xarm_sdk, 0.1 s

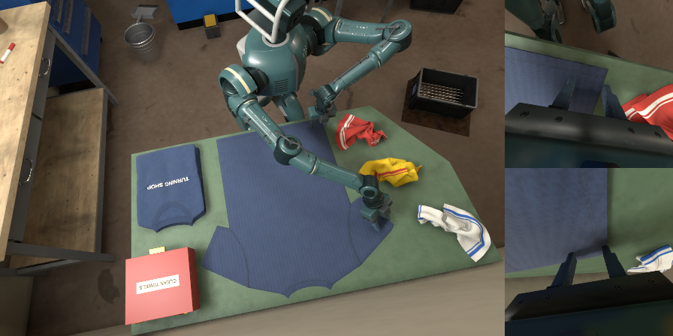R 756 -121 818, 62 1 -79, -2 100 0, 47. L 287 26 817, 0 1 -100, 50 86 1, 47. Base. Camera 625 -553 1843, -34 19 -92, 65 76 -8
right.set_servo_cartesian([755.6, -120.7, 817.6, -179.7, 38.1, -178.5])
right.set_gripper_position(363)
left.set_servo_cartesian([287.0, 25.6, 816.7, 179.2, -0.2, 149.7])
left.set_gripper_position(363)
base.move(0.0, 0.0, 0.0)

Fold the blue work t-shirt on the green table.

right.set_servo_cartesian([753.4, -120.1, 809.7, -179.6, 37.8, -178.6])
right.set_gripper_position(340)
left.set_servo_cartesian([286.3, 24.9, 811.7, 179.2, -0.2, 149.8])
left.set_gripper_position(340)
base.move(-0.1, 0.0, 0.0)
